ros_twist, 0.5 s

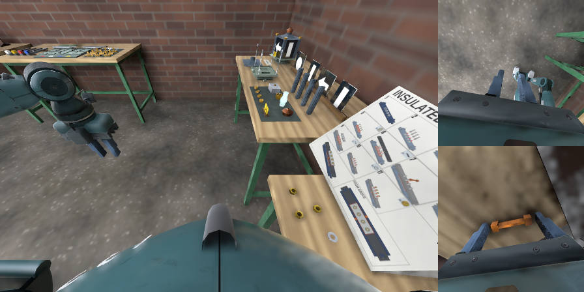R 320 -661 14, 0 1 -100, 45 89 1, 98. L 400 330 127, 1 0 -100, 5 -100 0, 30. Base. Head 0 46. Camera 110 0 454, 70 0 -72, 0 -100 0

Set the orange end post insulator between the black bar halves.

right_twist: {linear: {x: -0.001, y: 0.001, z: -0.001}, angular: {x: 0.00, y: 0.00, z: 0.00}}
right_gripper: {position: 0.054}
left_twist: {linear: {x: 0.000, y: 0.000, z: 0.000}, angular: {x: 0.00, y: 0.00, z: 0.00}}
left_gripper: {position: 0.030}
cmd_vel: {linear: {x: 0.000, y: 0.000}, angular: {z: 0.000}}
head: {pan: 0.00, tilt: 0.00}
